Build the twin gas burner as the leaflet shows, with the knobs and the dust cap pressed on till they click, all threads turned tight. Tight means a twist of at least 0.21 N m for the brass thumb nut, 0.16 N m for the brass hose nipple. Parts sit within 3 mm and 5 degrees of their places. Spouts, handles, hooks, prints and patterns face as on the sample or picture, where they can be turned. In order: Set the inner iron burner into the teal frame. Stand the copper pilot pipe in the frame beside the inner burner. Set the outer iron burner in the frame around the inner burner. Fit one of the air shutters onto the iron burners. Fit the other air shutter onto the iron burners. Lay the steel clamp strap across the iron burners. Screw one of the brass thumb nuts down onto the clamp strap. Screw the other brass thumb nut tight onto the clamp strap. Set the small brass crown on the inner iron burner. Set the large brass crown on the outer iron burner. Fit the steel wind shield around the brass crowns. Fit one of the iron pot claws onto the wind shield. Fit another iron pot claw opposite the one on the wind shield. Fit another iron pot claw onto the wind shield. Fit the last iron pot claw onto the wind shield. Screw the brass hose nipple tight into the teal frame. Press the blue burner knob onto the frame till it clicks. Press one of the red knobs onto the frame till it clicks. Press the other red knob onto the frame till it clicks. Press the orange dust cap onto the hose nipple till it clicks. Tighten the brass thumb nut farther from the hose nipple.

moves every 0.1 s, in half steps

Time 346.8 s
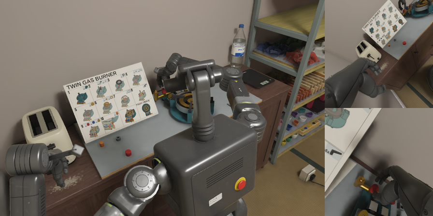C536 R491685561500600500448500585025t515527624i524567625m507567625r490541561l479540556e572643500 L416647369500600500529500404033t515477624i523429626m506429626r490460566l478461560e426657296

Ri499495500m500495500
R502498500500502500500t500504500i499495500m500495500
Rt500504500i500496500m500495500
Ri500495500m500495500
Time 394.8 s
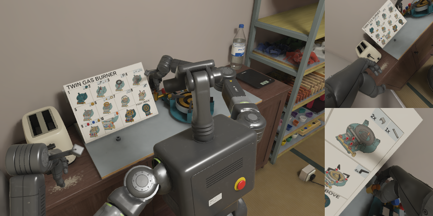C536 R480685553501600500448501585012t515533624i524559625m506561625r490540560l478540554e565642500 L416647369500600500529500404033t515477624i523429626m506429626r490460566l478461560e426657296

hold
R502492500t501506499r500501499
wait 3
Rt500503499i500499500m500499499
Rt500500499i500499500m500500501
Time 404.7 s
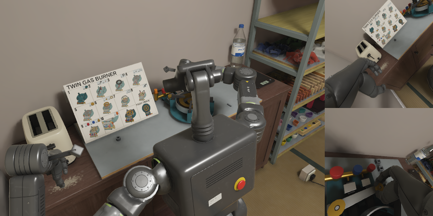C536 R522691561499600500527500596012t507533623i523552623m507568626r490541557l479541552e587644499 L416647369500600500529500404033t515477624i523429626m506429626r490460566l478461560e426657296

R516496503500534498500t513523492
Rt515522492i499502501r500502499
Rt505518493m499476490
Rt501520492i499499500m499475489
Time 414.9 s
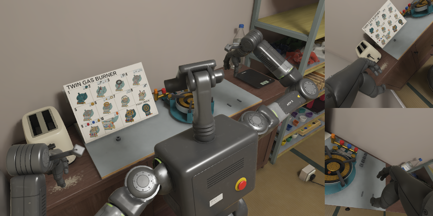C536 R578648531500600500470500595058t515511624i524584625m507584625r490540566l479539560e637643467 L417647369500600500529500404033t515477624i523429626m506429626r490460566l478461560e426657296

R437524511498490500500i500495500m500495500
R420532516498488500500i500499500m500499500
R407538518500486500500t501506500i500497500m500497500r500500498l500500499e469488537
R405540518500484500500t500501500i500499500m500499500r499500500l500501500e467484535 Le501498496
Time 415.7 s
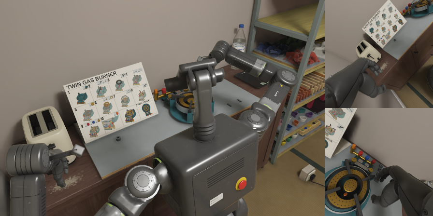C536 R542663537501600500452500588048t515516624i524578625m507578625r490540566l479539560e623639482 L416647369500600500529500404033t515477624i523429626m506429626r490460566l478461560e426657296

R407538518500486500500e444492541
R408540516500486500500e442492539
R414546515502486502500
R427552514502488502500
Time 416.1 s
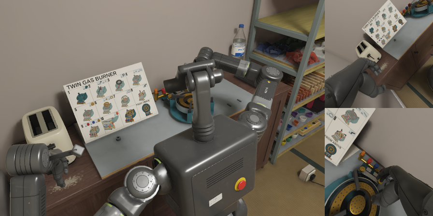C536 R524673540500600500443500582048t515515624i524579625m507578625r490540566l479539560e611639490 L416647369500600500529500404033t515477624i523429626m506429626r490460566l478461560e425657296

R456552509
R483542503500498500500
R498524500
hold
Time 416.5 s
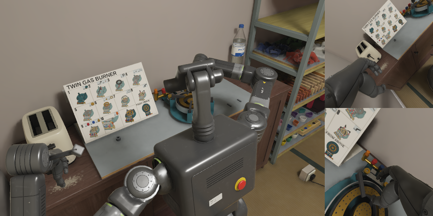C536 R520680541500600500441500581048t515515624i524579625m507578625r490540566l479539560e607641492 L416647369500600500529500404033t515477624i523429626m506429626r490460566l478461560e425657296

hold
hold
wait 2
R504498501
hold
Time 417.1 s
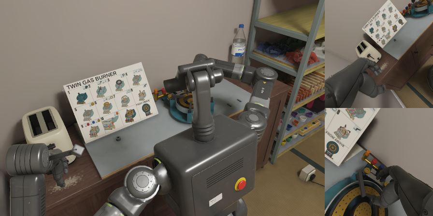C536 R520680541500600500442500581048t515515624i524579625m507578625r490540566l479539560e607641492 L416647369500600500529500404033t515477624i523429626m506429626r490460566l478461560e425657296

hold
hold
R500514500
R500530500
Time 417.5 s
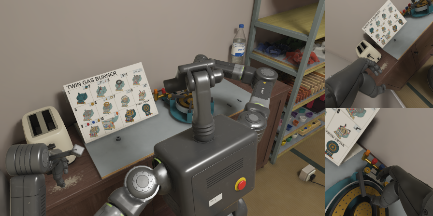C536 R520682541500600500442500581048t515515624i524579625m507578625r490540566l479539560e607642492 L416647369500600500529500404033t515477624i523429626m506429626r490460566l478461560e425657296

R500536498
R500530500
R499518504
R497506508
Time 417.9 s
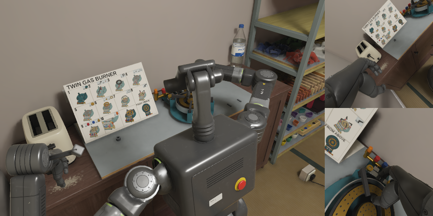C536 R520687541500600500442500581048t515515624i524579625m507578625r490540566l479539560e607644492 L416647369500600500529500404033t515477624i523429626m506429626r490460566l478461560e425657296

R495500507
R495498507
hold
hold
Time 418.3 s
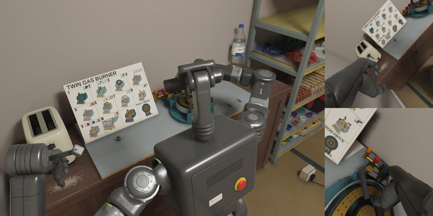C536 R519687542500600500442500581050t515513624i524579625m507578625r490540566l479539560e606644493 L416647369500600500529500404033t515477624i523429626m506429626r490460566l478461560e425657296

R502490498
R505480495t500502500
R505464497
R502454498e498480500
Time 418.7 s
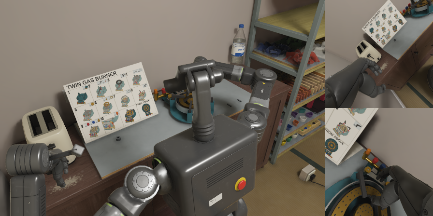C536 R520682542500600500442500581048t515515624i524579625m507578625r490540566l479539560e607643492 L416647369500600500529500404033t515477624i523429626m506429626r490460566l478461560e425657296

R500454500e498480500
R500462500e498484500
R500478500
hold
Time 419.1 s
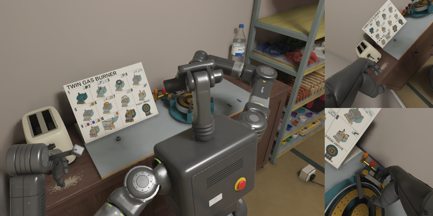C536 R519676542500600500442500581048t515515624i524579625m507578625r490540566l479539560e606640492 L416647369500600500529500404033t515477624i523429626m506429626r490460566l478461560e425657296

hold
R502514500
R502528500
R504540499
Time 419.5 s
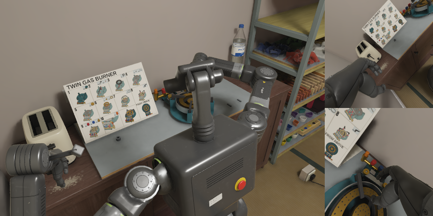C536 R520680542500600500442500581048t515515624i524579625m507578625r490540566l479539560e606641492 L416647369500600500529500404033t515477624i523429626m506429626r490460566l478461560e425657296

R504540499
R502538500
R500530500
R498516502
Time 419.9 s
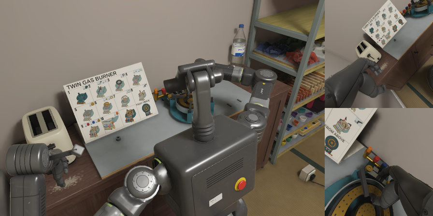C536 R520687542500600500442500581048t515515624i524579625m507578625r490540566l479539560e607644492 L416647369500600500529500404033t515477624i523429626m506429626r490460566l478461560e425657296

R497504504
R497498506
R497498508
R497498508
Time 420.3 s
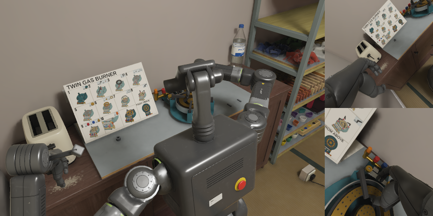C536 R519687543500600500442500581049t515514624i524579625m507578625r490540566l479539560e606644493 L416647369500600500529500404033t515477624i523429626m506429626r490460566l478461560e425657296

R497498508t500501500
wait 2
Rt500503500
hold
Rt500504500
R502496498
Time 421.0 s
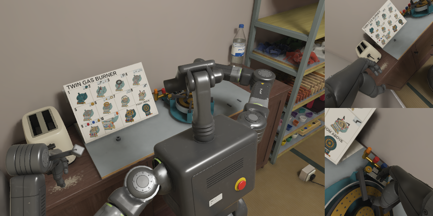C536 R519687543500600500442500581050t515513624i524579625m507578625r490540566l479539560e606644493 L416647369500600500529500404033t515477624i523429626m506429626r490460566l478461560e425657296

R505492493t500505500
R506478491
R505460495
R502452498t500499500
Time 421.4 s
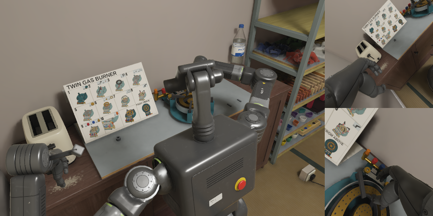C536 R520681542500600500442500581046t515517624i524579625m507578625r490540566l479539560e607643492 L416647369500600500529500404033t515477624i523429626m506429626r490460566l478461560e425657296

R500454500t500498500
R500466500e498484500
R500482500e498486500
Rt500499500
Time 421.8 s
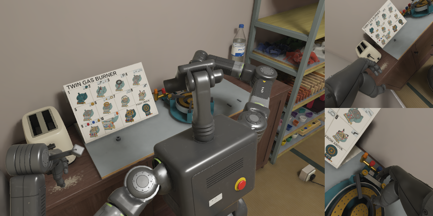C536 R520676542500600500442500581048t515515624i524579625m507578625r490540566l479539560e606640492 L416647369500600500529500404033t515477624i523429626m506429626r490460566l478461560e425657296

hold
hold
R502484500t500495500i500505500m500506500
R508466499t500489500i500511500m500511500
R532448493500504500500t500485500i500514500m500514500
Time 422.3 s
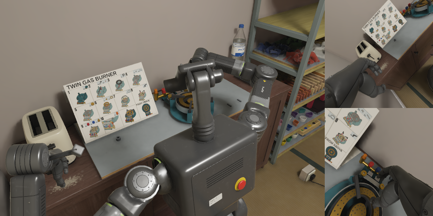C536 R521671542500600500442500581064t515507625i524587625m507587625r490540566l479539560e606639492 L416647369500600500529500404033t515477624i523429626m506429626r490460566l478461560e425657296

R559444488500510500500t500489500i500510500
R582452484500512500500
R595460482500514500500
R596466482500514500500
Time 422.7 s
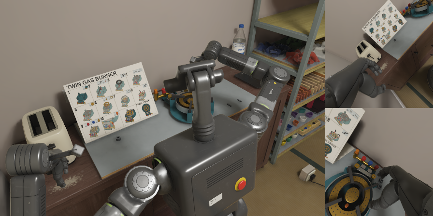C536 R538662539500600500449500586080t515499625i524594625m507594625r490540566l479539560e616638486 L416647369500600500529500404033t515477624i523429626m506429626r490460566l478461560e425657296

R595466482500516500500
R595466482498516500500
R595466482498514500500
R596466482498514500500
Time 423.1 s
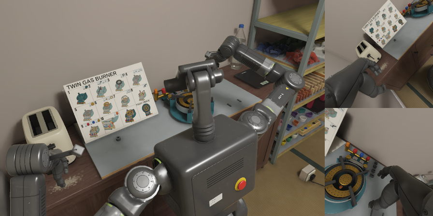C536 R557655535499600500459500591080t515499625i524594625m507594625r490540566l479539560e628640478 L416647369500600500529500404033t515477624i523429626m506429626r490460566l478461560e425657296

R595466482500516498500
R593466482500516498500
R586468483500514500500
R569476488498510500500
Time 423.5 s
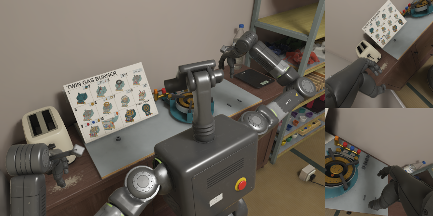C536 R576649531499600500469499595080t515499625i524594625m507594625r490540566l479539560e636643469 L417647369500600500529500404033t515477624i523429626m506429626r490460566l478461560e425657296

R546482492498506498500
R523490498498504498500
hold
hold
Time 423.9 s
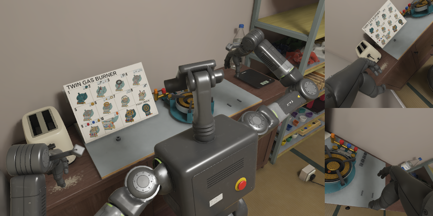C536 R581647530500600500471500596080t515499625i524594625m507594625r490540566l479539560e637643467 L417647369500600500529500404033t515477624i523429626m506429626r490460566l478461560e425657296

R498500502500500500500
hold
hold
hold
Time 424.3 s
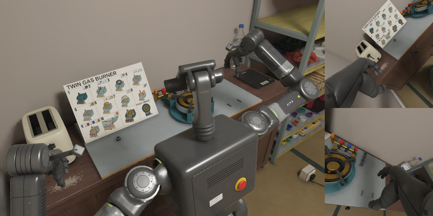C536 R581647530500600500471500596080t515499625i524594625m507594625r490540566l479539560e637643467 L417647369500600500529500404033t515477624i523429626m506429626r490460566l478461560e425657296

hold
hold
hold
hold
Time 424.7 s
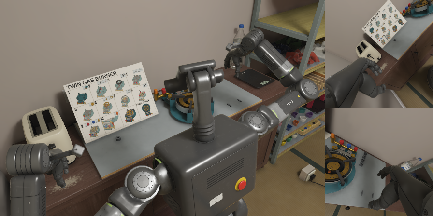C536 R581647530500600500471500596080t515499625i524594625m507594625r490540566l479539560e637643467 L417647369500600500529500404033t515477624i523429626m506429626r490460566l478461560e425657296

done
